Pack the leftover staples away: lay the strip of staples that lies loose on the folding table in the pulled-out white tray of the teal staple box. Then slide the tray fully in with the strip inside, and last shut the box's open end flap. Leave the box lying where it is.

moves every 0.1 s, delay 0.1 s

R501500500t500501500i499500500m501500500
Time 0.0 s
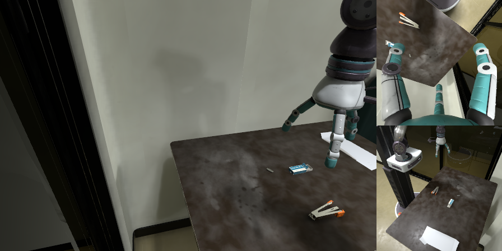C530 R567561334500600500403500476119t500431623i559534623m441534623e603476299

R502504505500503500500t500512500i490494500m510494500
R504512513500507500500
R506522523500511500500t500510499i491495499m509495499
R508530532500516501500t500506499i491495499m509495499
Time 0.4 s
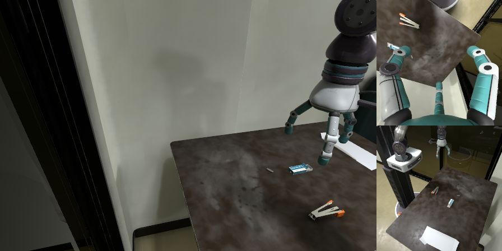C530 R568564337500600500401500483102t500442623i550529624m450529624e602477301

R509535538501519501500t500506500i490494500m510494500
R510538540501520501500t500505500i489494500m511494500
R511539541501521501500t500506500i489494500m511494500
R511539541501521501500t500507500i490494500m510494500
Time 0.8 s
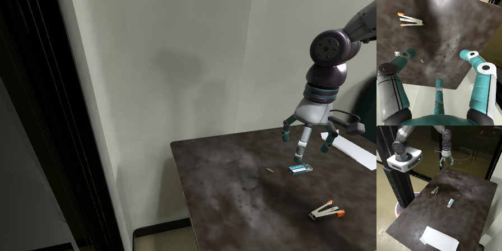C530 R571580354500600500401500512079t500450623i539522623m461522623e597485315

R510539541501521501500t500508500i490494500m510494500
R510538541501521501500t500509500i496498500m504498500
R511538541501521501500t500509500i496497500m504497500
R511539540501521501500t500512500i496498500m504498500
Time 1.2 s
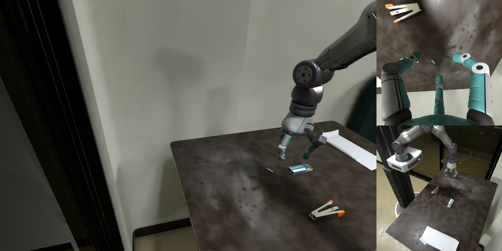C530 R575597372500600500409500542059t500460623i529517623m471517623e595500331

R510539540501521501500t500503500i493496499m507496499
R510538541502521501500t500514497i480488493m520488493
R508537536502518501500t500505499i494497499m506497499
R505537529502513501500t500515496i487493495m513493495
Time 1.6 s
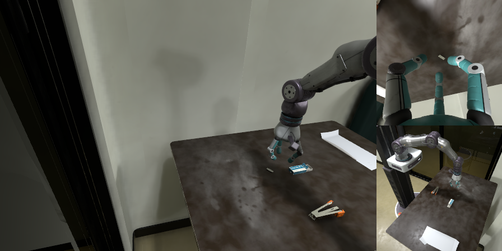C530 R579614389500600500427500568031t500472622i517510620m483510620e597522344

R502532520501507501500t500497501i510506503m490506503
R500525511501503501500t500495502
R499515505
R500506502
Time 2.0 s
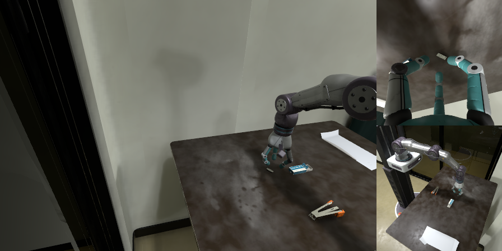C530 R579627397500600501433499575040t500472623i522513622m478513622e598544348

hold
hold
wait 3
R502498499
hold
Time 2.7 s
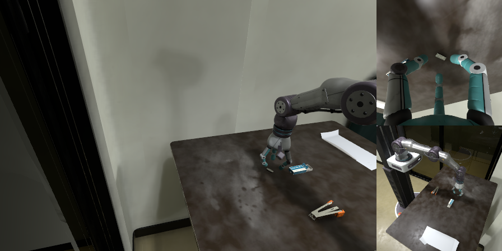C530 R579628397500600502433498575045t500470623i525515623m475515623e598546348

R501499499
hold
hold
R502510498501500500500t500507500i494497500m506497500
R503520498502500501500t500512500i490494500m510494500
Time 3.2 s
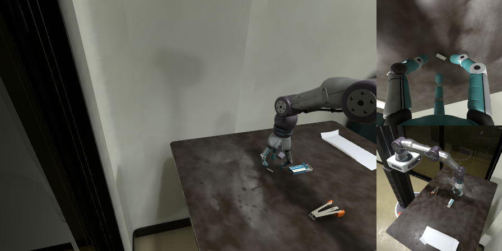C530 R579628397500600502433498575045t500470623i525515623m475515623e598545348

R503519498t500511500i490494500m510494500
R502513498t500504499i495497499m505497499
R501507499t500503500i497498500m503498500
Rt500504499i497498499m503498499
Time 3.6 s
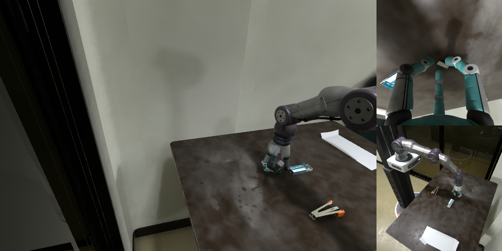C530 R580636397499600503433497574023t500482623i516509623m484509623e598550348

R501500499t500502500i499499500m501499500
Rt500503499i496498499m504498499
Rt500504498i494496497m506496497
Rt500504498i494496497m506496497
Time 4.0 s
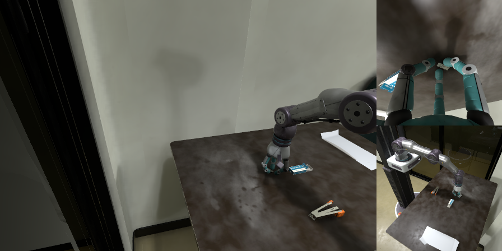C530 R580636397499600503433497574016t500485622i513507622m487507622e598551348

Rt500503499i495497498m505497498
Rt500500502i501500503m499500503
Rt500500502i505503503m495503503
Rt500501502
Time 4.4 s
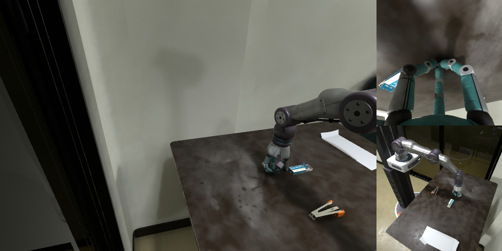C530 R580636397499600503433497574009t500488622i509505622m491505622e598551348

Rt500504501
Rt500504500
Rt500505500
Rt500505500
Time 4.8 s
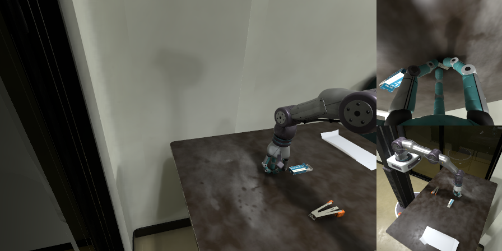C530 R580636397499600503433497574013t500492623i513508623m487508623e598551348

Rt500505500
Rt500502498i496498498m504498498
Rt500505497i491495496m509495496
hold
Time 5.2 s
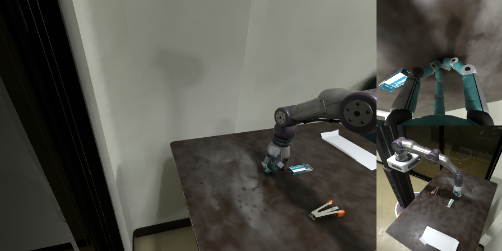C530 R580636397499600503433497574007t500497622i512507622m488507622e598551348

hold
Rt500497502i503502502m497502502
Rt500500499i499499500m501499500
Rt500500501i499500502m501500502
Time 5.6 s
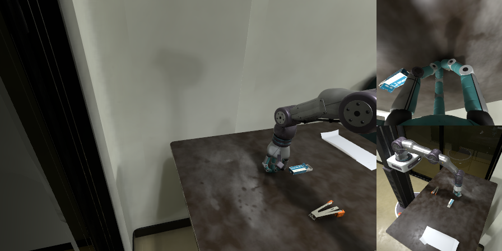C530 R580636397499600503433497574003t500497622i509505622m490505622e598551348

Ri498499501m502499501
Rt500499501i501501501m499501501
Rt500502499i497498498m503498498
Rt500504497i494497496m506497496
hold
R501498499t500504498i494497497m506497497
R501495500
R501493500t500498501i502501501m498501501
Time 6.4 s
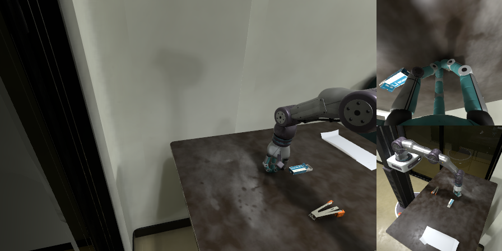C530 R580636397499600503433497574000t500498622i508505622m492505622e598551348

R502491499t500501499i497498499m503498499
R504484500500498500500t500504498i494497497m506497497
R508478500500494500500
R518475502500486499500
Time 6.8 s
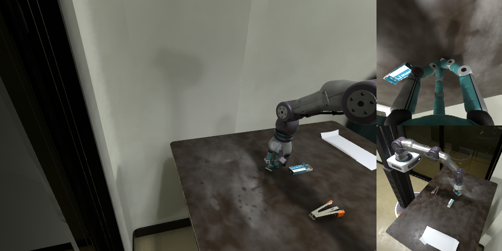C530 R581631397499600503432497573000t500497622i507504622m493504622e598546348

R529475505499477499500t500500501i498499501m502499501
R537484507499470499500
R542494507499467499500i497498501m503498501
R543499507499466499500i495497500m505497500
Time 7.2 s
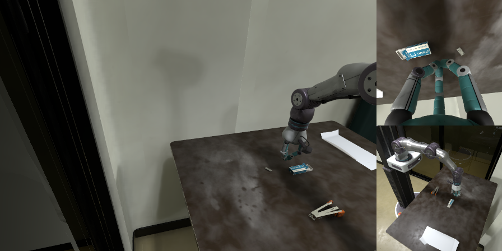C530 R594623400500600503410498543001t500496624i508504624m492504624e605536350

R543499507499465499500t500504498i496497498m504497498
R541500507499467499500t500505497i494496496m506496496
R538500506499470500500
R529499505499476500500
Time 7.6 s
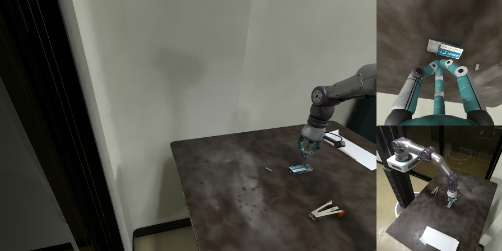C530 R612623403500600501400500494000t500496624i506504624m494504624e615538352

R519499503500484500500
R510500501500492500500
hold
hold
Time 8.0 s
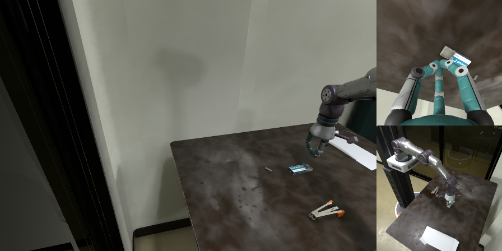C530 R619623404500600500404500474000t500496624i506504624m494504624e621541352

hold
R490499497501509500500t500502499i497498498m503498498
R477500495501518500500t500490500i507504500m493504500
R464500493502528501500t500483499i517510500m483510500
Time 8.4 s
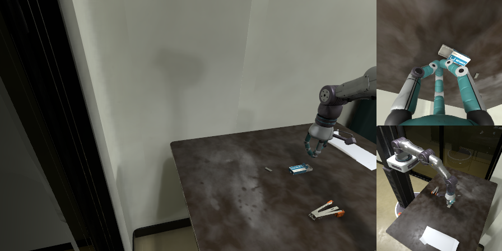C530 R616623404500600500402500483000t500495624i507504624m493504624e620540352

R455500491502536501500t500476500i519511500m481511500
R450500489501540501500
R449501489501540502500
R451501490502540502500
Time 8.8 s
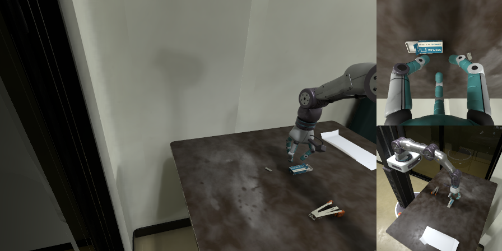C530 R596623400500600503407499536042t500472624i524514623m476514623e609537351

R455502491502537503500
R469509496501525502500
R485516502500512501500
R495512503
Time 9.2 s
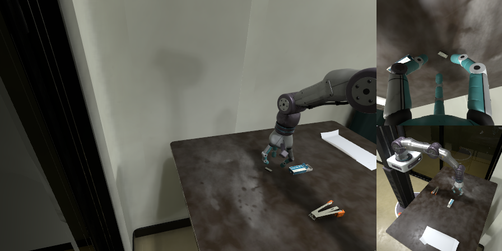C530 R579626398498600505432496573046t500470624i526515623m474515623e598539348

R499504501
hold
hold
R501500499
R501504499e500505500
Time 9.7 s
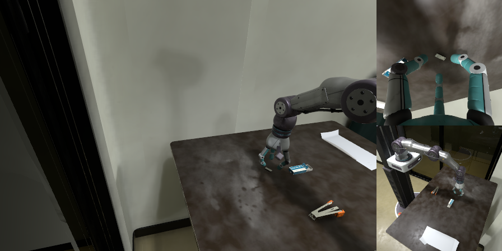C530 R578628398498600505433495574047t500470624i526515623m474515623e597545348

R501511500e500512500
R501515500e500516500
R501513499e500514500
R501507499
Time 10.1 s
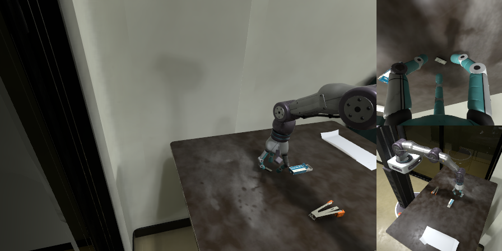C530 R578633398498600505433495574047t500470624i526515623m474515623e597550348

hold
hold
hold
R502499499499500500500t500504500i496498500m504498500
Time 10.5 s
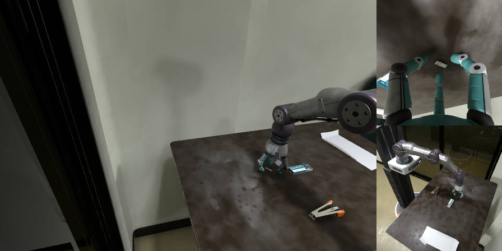C530 R578635398498600505433495574047t500470624i526515623m474515623e597551348

R503500498497500499500t500513500i489494500m511494500
R504502498497500499500i489494500m511494500
R503503499498500499500t500504498i495497498m505497498
R502503499t500503499i496498499m504498499
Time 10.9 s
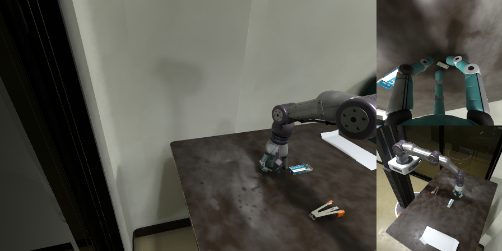C530 R579636398500600501433499574025t500481624i517510624m483510624e598555348

Rt500504499i496497498m504497498
R501501499t500508498i492496497m508496497
Rt500503501i498499501m502499501
Rt500502501i499499502m501499502
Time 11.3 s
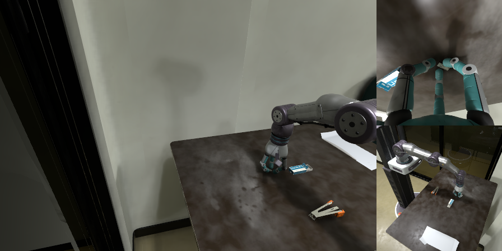C530 R579637398500600501433499574013t500487622i512507621m488507621e598557347

Rt500502501i499500502m501500502
Rt500504501i497498501m503498501
Rt500504500i496498500m504497500
Rt500501500i497498499m503498499
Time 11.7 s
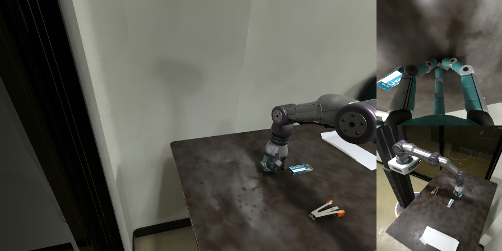C530 R579636398500600501433499574010t500489623i511506623m489506624e598557347

Rt500505497i493496496m507496496
Rt500505497i492495495m508495495
Ri493496496m507496496
Rt500502499
hold
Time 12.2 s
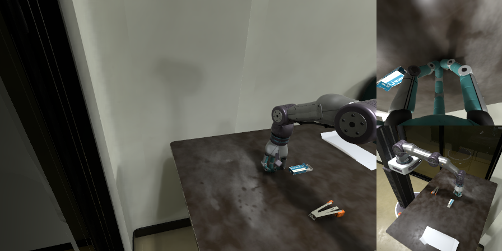C530 R579636398500600501433499574002t500495621i508505622m492505622e598557347

Rt500501500
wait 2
R501498499
R501496499
R501493499
R501491500
R501491500
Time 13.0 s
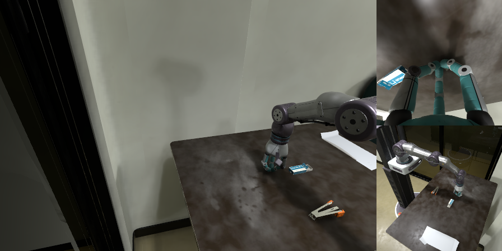C530 R579635398500600501433499574002t500495621i508505622m492505622e598555348

R501491499
R501490499
R501490499
hold
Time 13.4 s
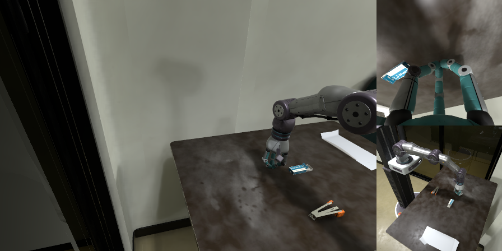C530 R579631398500600501433499574002t500495621i508505622m492505622e598551348

R501498499
R501499499
hold
R502497499500499500500
R507488500500495500500
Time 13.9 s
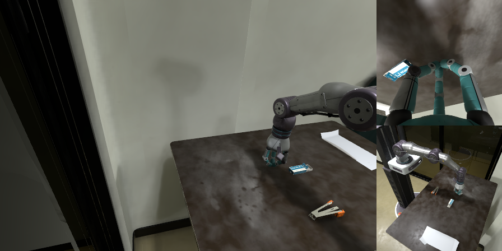C530 R579630398500600501432499574002t500495621i508505622m492505622e598550348

R516480502500489500500
R530483504500478500500
R543490506500467500500
R550496507500462500500
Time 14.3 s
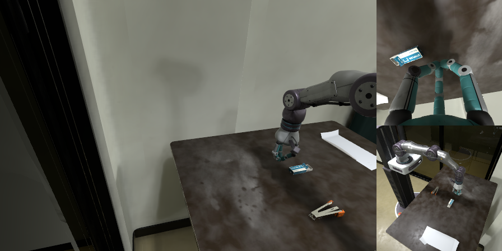C530 R588623399500600501416499554002t500495621i508505622m492505622e602542349

R551499507499460500500
R549499507499461500500
R546499506500464500500
R536500505500472500500
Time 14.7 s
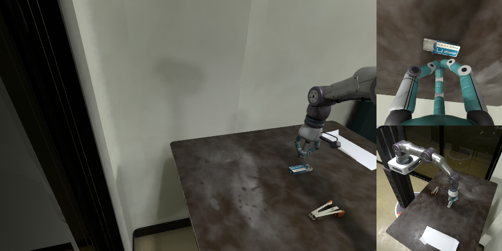C530 R610623403500600500400500499002t500495621i508505622m492505622e614541351

R524500503500481500500
R512499501500489500500
R505499500
hold
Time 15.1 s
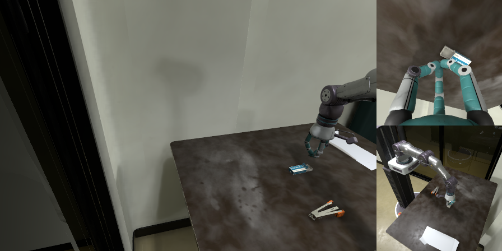C530 R619623404500600500403500474002t500495621i508505622m492505622e620542352

hold
hold
R501511496500499500500
R502522494500498500500
R500522494
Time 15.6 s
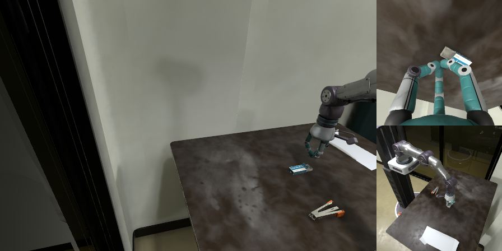C530 R619625404500600500404500473002t500495621i508505622m492505622e621543352

R498517495
R496510497
R496503498
R497502498
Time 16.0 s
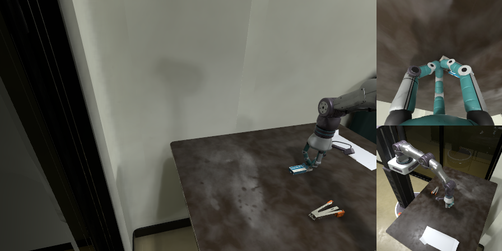C530 R618633402500600500404500472002t500495621i508505622m492505622e620547352

R499502499
hold
hold
hold
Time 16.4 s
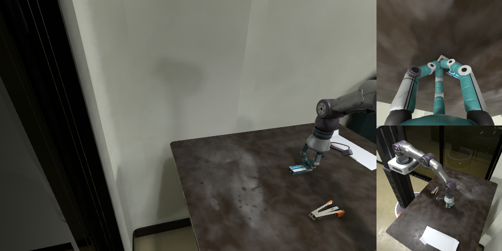C530 R617633402500600500404500472002t500495621i508505622m492505622e620548352

hold
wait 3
R500500499
R499500499
R499500499
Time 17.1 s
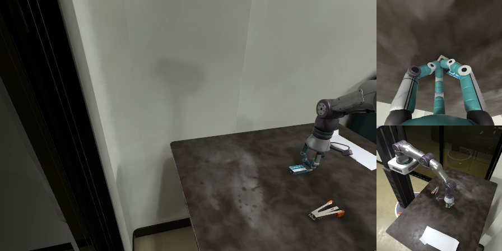C530 R617634402500600500404500472002t500495621i508505622m492505622e619548352

R500500499
R500500499
hold
hold
